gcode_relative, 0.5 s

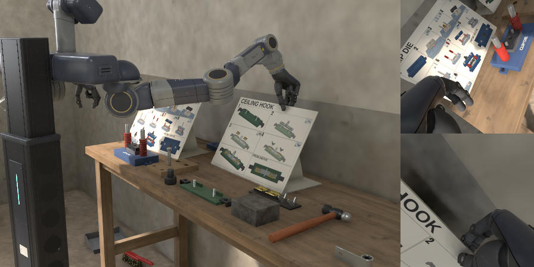R 610 -482 258, -26 -19 -95, 94 -26 -21, 0, tips 15 41 124, 23 54 125, 6 55 125, -10 42 56, -22 42 51. L 402 420 201, 0 0 -100, -64 77 0, 46, tips 15 -16 124, 24 -77 125, 6 -77 125, -10 -40 66, -21 -39 60. Base. Camera -814 -1274 526, 75 63 -22, 64 -77 0

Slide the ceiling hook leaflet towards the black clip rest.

T1 G91 G1 X-5.0 Y-21.6 Z0.8
